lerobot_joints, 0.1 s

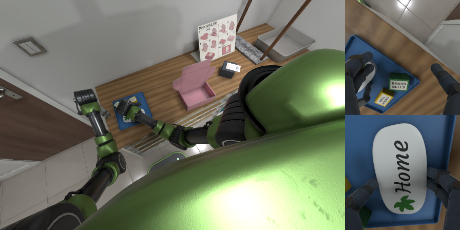R joints -34 16 88 -25 -73 -140, 548 42 822, -1 0 -100, -100 9 1, 78, tips 0 -49 145, 12 46 147, -12 47 147. L joints -5 19 99 -22 -84 -150, 619 214 912, 0 0 -100, 87 49 0, 99, tips 0 59 146, 12 -58 147, -12 -58 147. Torso joints 609. Base. Camera 88 -29 1593, 38 -21 -90, -48 -87 0
{"right_j1.pos": -34.1, "right_j2.pos": 15.8, "right_j3.pos": 88.2, "right_j4.pos": -25.1, "right_j5.pos": -72.9, "right_j6.pos": -140.0, "right_grip.pos": 62, "right_thumb_x.pos": 0.0, "right_thumb_y.pos": -48.7, "right_thumb_z.pos": 145.4, "right_index_x.pos": 11.5, "right_index_y.pos": 46.4, "right_index_z.pos": 146.8, "right_middle_x.pos": -11.5, "right_middle_y.pos": 47.2, "right_middle_z.pos": 146.6, "left_j1.pos": -5.2, "left_j2.pos": 18.7, "left_j3.pos": 99.5, "left_j4.pos": -21.7, "left_j5.pos": -83.8, "left_j6.pos": -149.6, "left_grip.pos": 79, "left_thumb_x.pos": 0.0, "left_thumb_y.pos": 58.8, "left_thumb_z.pos": 145.6, "left_index_x.pos": 11.5, "left_index_y.pos": -57.5, "left_index_z.pos": 146.8, "left_middle_x.pos": -11.5, "left_middle_y.pos": -57.7, "left_middle_z.pos": 146.9, "t1.pos": 609.3, "forward.pos": 0.0, "left.pos": 0.0, "turn_left.pos": 0.0}

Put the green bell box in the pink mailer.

{"right_j1.pos": -34.2, "right_j2.pos": 15.9, "right_j3.pos": 89.9, "right_j4.pos": -25.0, "right_j5.pos": -74.5, "right_j6.pos": -140.7, "right_grip.pos": 50, "right_thumb_x.pos": 0.0, "right_thumb_y.pos": -34.6, "right_thumb_z.pos": 144.6, "right_index_x.pos": 11.5, "right_index_y.pos": 34.5, "right_index_z.pos": 146.6, "right_middle_x.pos": -11.5, "right_middle_y.pos": 35.2, "right_middle_z.pos": 146.0, "left_j1.pos": -5.2, "left_j2.pos": 18.7, "left_j3.pos": 99.5, "left_j4.pos": -21.7, "left_j5.pos": -83.8, "left_j6.pos": -149.6, "left_grip.pos": 79, "left_thumb_x.pos": 0.0, "left_thumb_y.pos": 59.7, "left_thumb_z.pos": 145.6, "left_index_x.pos": 11.5, "left_index_y.pos": -57.9, "left_index_z.pos": 146.7, "left_middle_x.pos": -11.5, "left_middle_y.pos": -58.0, "left_middle_z.pos": 146.9, "t1.pos": 609.3, "forward.pos": 0.0, "left.pos": 0.1, "turn_left.pos": 0.0}
